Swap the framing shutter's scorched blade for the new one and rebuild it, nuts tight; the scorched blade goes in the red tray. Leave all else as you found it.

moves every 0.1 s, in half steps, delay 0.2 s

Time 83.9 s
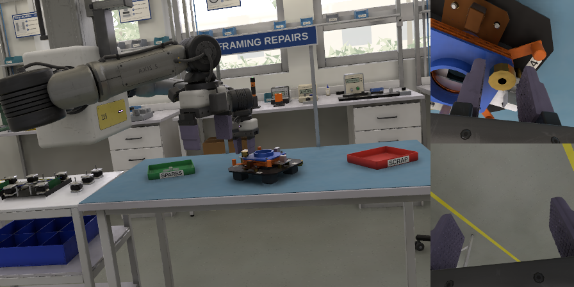C510 R493539482500600500562500578094e418505452 L517578634500600500413500549035e491526712

L500502500500596500500e504488498
L500502500500596500500
L500502500500590500500
L500502500500558500500
L500500500
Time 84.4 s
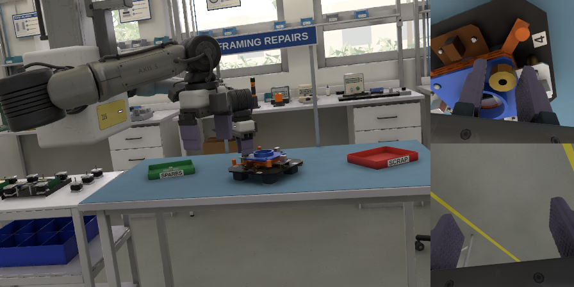C510 R493539482500600500562500578094e418505452 L517578634500600500477500597034e491524712

L500500500500504500500
hold
L500500500
hold
L500498500
L500498500500500500466
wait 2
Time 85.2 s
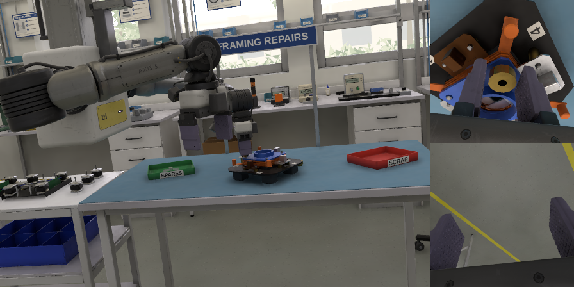C510 R493539482500600500562500578094e418505452 L517578634500600500494500600034e491524712

hold
hold
hold
L500500500500492500500
L500498500500456500500
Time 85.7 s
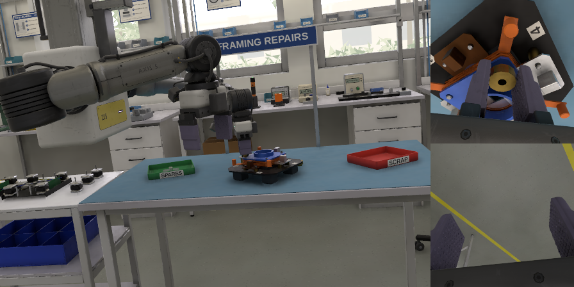C510 R493539482500600500562500578094e418505452 L517578634500600500494500600026e491524712

L500498500500416500500e500502500
L500498500500396500500
L500498500500400500500
L500498500500436500500
L500500500500474500500
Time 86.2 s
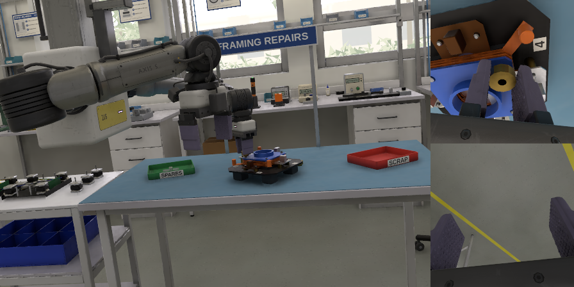C510 R493539482500600500562500578094e418505452 L517578634500600500447500585026e491525712

hold
hold
L492482508500510500500
L478470520500522500500
L455488541500540500500
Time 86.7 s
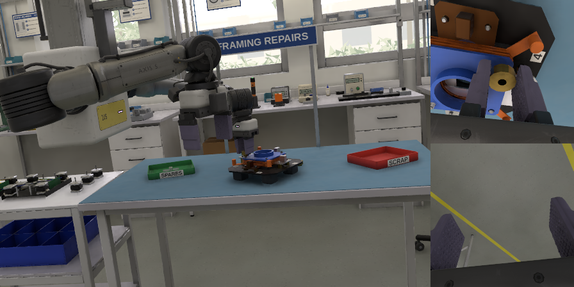C510 R493539482500600500562500578094e418505452 L517578634500600500425500566026e491526712

L437522555500554500500
L429548560500560502500
L431556557500558502500e445500555
L441564551500552500500
L451568543500546500500
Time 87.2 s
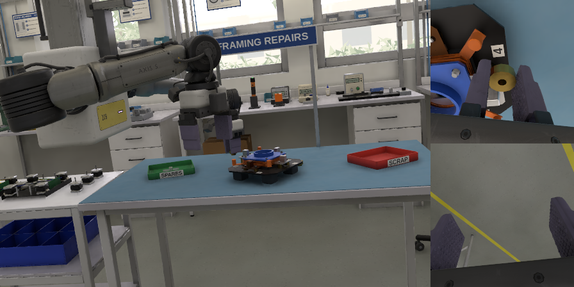C510 R493539483500600500562500578094e418505452 L505579645500600500454500589026e482524723

L467564527500530500500
L484550512500514500500
L496534504
L500520500
L502510500
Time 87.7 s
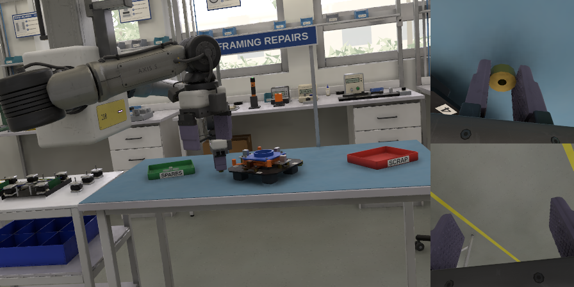C510 R493539482500600500562500578094e418505452 L494595654500600500486500599026e472527730

hold
L500500500
hold
L500500500498500500515
hold
L500500500500500500500
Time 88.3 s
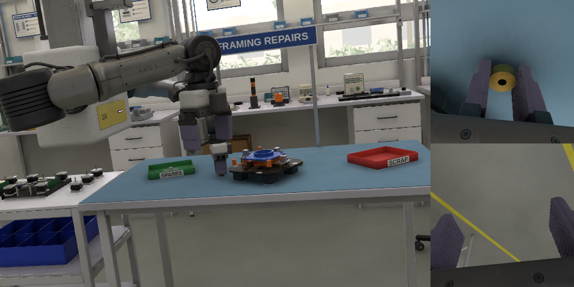C510 R493539482500600500562500578094e418505452 L494598654500600500487500599026e472528730

hold
hold
hold
L500496500500500500540
L500474500500500500540
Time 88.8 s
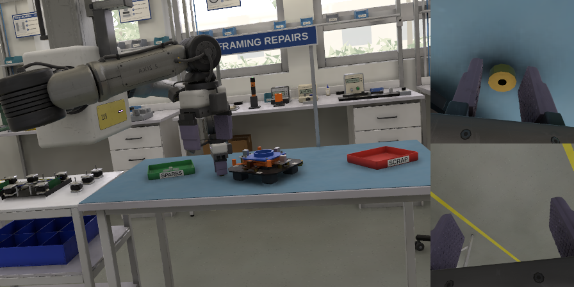C510 R493539482500600500562500578094e418505452 L494598654500600500487500599041e472528730

L502448500500500500538
L516426494500504500500
L530418485500508500500e522466490
L553424471500514500500
L569440463500520500500
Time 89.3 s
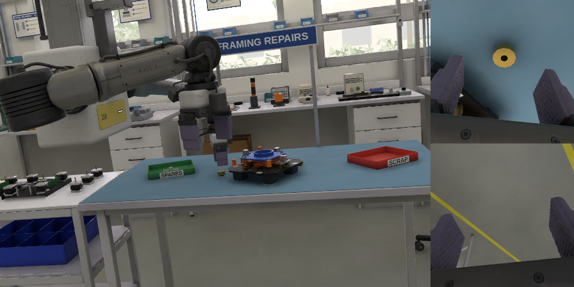C510 R493539483500600500562500578094e418505452 L496586654500600499488501599081e472525731

L579460458500524500500
L585472454500526500500
L587480454500526500500
L585484456500524500500
L567490465502518500500e539492453
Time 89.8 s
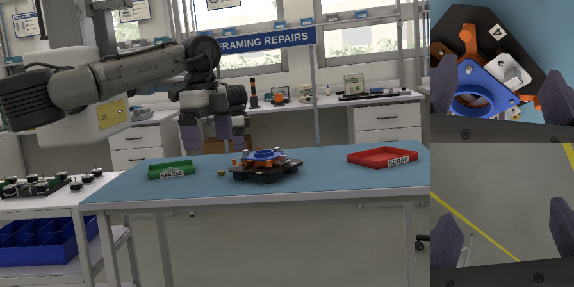C510 R493539482500600500562500578094e418505452 L515574643500600499508501600088e484520721

L545494475500512498500
L522496488500506498500
hold
L500500500
hold
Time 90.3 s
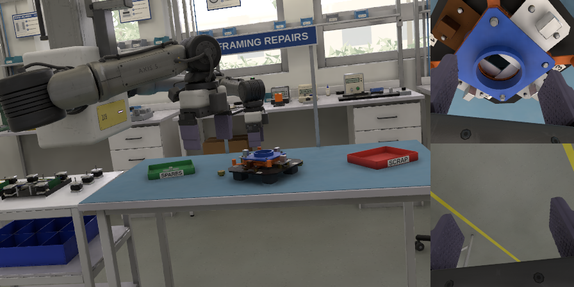C510 R493539482500600500562500578094e418505452 L528572636500600500520500598088e493519710

L502504498
L518522496
L532542493
L526546495
L510538498
L502522500
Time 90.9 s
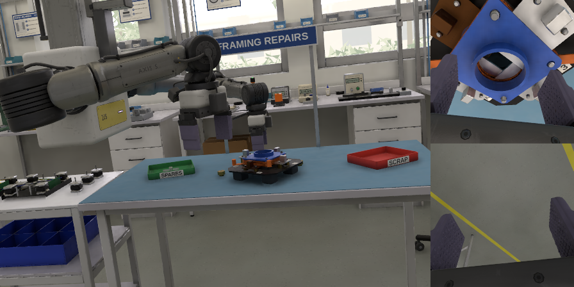C510 R493539482500600500562500578094e418505452 L531576636500600500520500598088e494521708

L500508500
hold
L500500500500500500460
L500500502500500500460
L500500502500500500460
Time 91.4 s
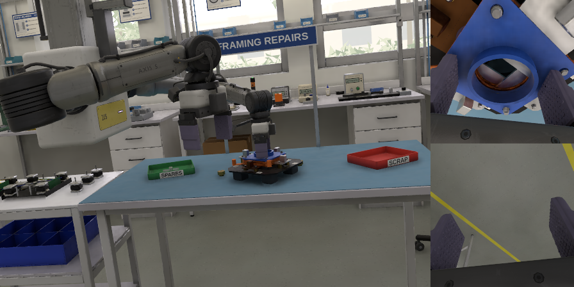C510 R493539482500600500562500578094e418505452 L533581635500600500520500598088e495524707

hold
L500500500500500500460
L500500500500500500460
L500500500500500500490
L500500500500500500490
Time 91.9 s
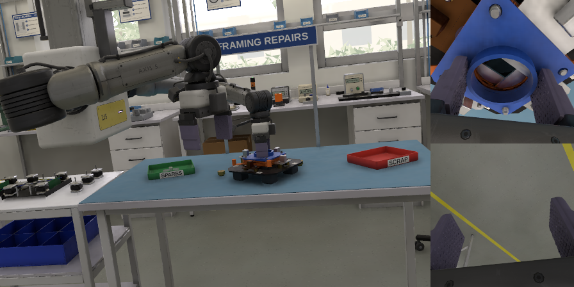C510 R493539482500600500562500578094e418505452 L533581635500600500520500598068e494524707

L500498500500500500490
L500490500
L500480500
L500470500
L500466500
L500476500
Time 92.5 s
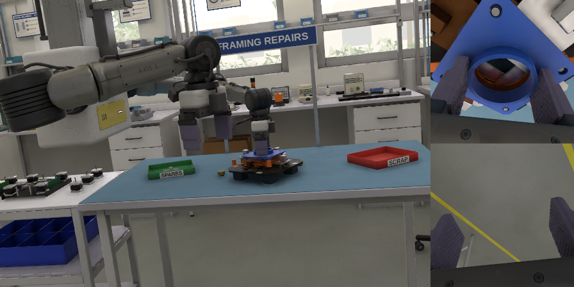C510 R493539482500600500562500578094e418505452 L533579635500600500520500598067e494523707

L500490500
hold
hold
L522496484500474500500
L545492467500446500500e525496459
L565486451500424500500e535496437
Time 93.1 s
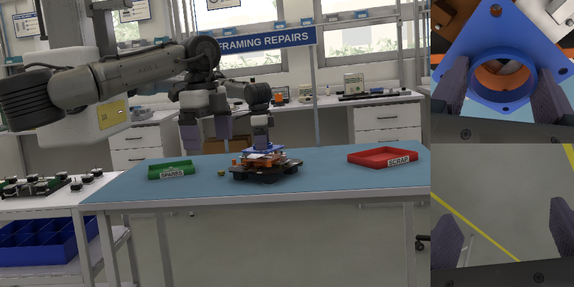C510 R493539482500600500562500578094e418505452 L533575635500600500520500598067e495521708

L577484446500410500500e538498425
L579486444500404500500e538500415
L579486442500402498500e532502413
L579498442500404498500e530502405
L577516444500406498500
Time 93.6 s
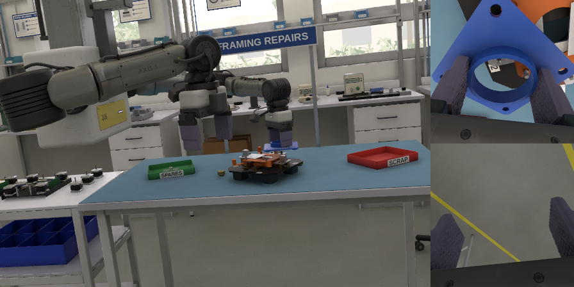C510 R493539482500600500562500578094e418505452 L549572624499600500454500589067e503521691

L567542451500418498500
L553568463500436498500
L535590477500458500500
L520596486500474498500
L510578494500488498500
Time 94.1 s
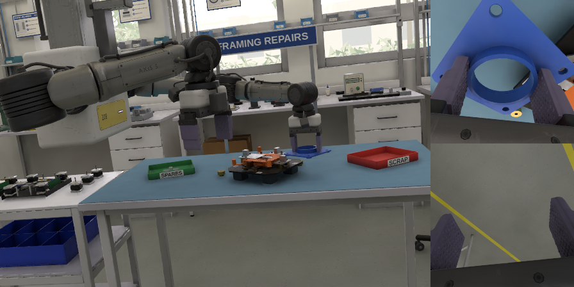C510 R493539482500600500562500578094e418505452 L567579611500600500405500532067e508525666

L504558498
L502534500
L500524500500500500460
L498502500500500500460
L496502500500500500460
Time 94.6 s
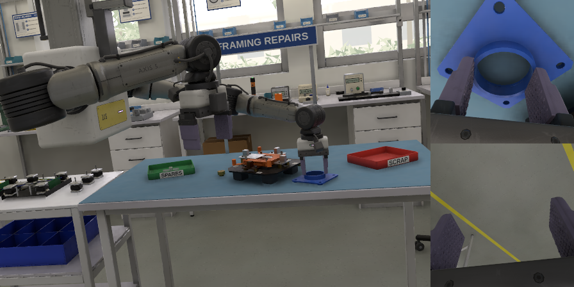C510 R493539482500600500562500578094e418505452 L570595608500600500402500520058e506533657

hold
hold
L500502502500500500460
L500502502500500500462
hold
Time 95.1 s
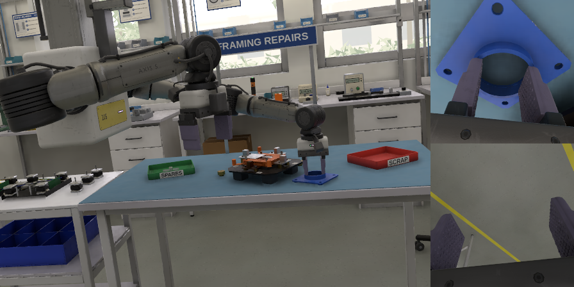C510 R493539482500600500562500578094e418505452 L570595608500600500402500520038e506533657

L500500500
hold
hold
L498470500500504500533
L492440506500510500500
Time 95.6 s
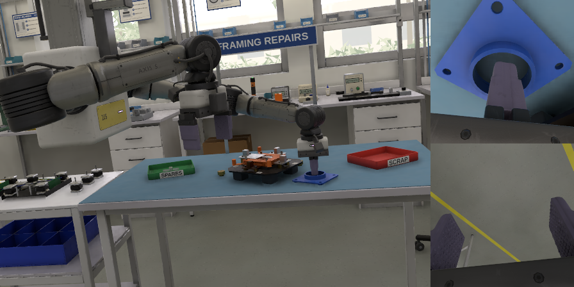C510 R493539482500600500562500578094e418505452 L570596608500600500402500520000e506533657

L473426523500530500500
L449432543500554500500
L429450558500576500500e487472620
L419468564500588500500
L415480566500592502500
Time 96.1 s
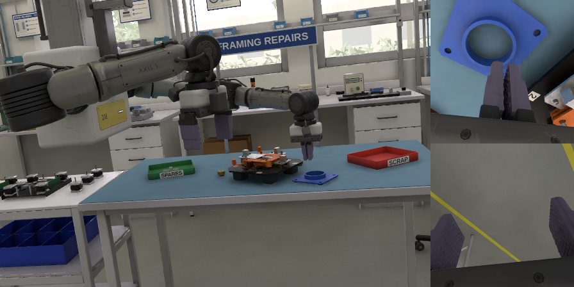C510 R493539482500600500562500578094e418505452 L565582613501600500408500540008e507528670

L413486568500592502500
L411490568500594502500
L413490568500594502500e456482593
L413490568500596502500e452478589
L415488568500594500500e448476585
